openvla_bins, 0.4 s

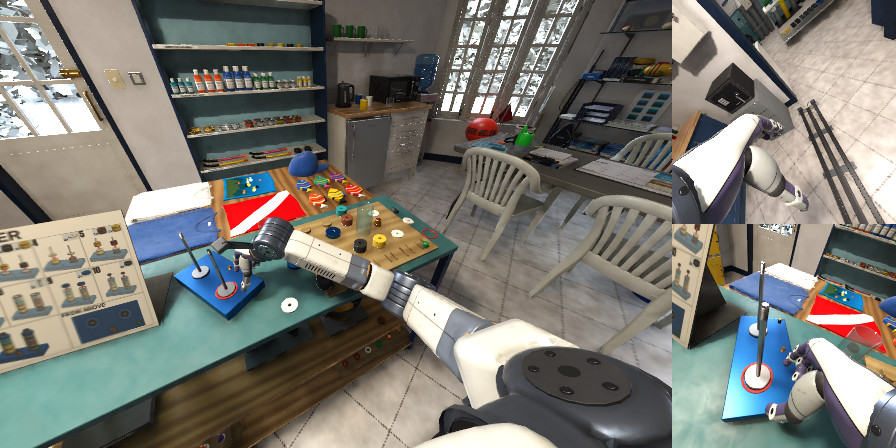R -264 146 620, -33 86 38, -54 -50 67, 42, tips 15 8 124, 15 86 126, 6 44 74, -10 40 66, -21 39 60. L -668 434 -160, 0 80 60, 82 -35 46, 96, tips 15 12 123, 21 -106 124, 4 -106 125, -13 -107 122, -28 -104 102. Base. Head -28 37. Camera 555, 0 -80 -60

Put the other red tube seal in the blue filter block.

196 112 150 129 139 138 112 128 128 128 128 128 128 128 128 128 128 128 128 128 128 128 128 128 128 128 128 128 255 128 128 128 128 128 128 128 128 128 128 128 128 128 128 128 128 128 128 128 128
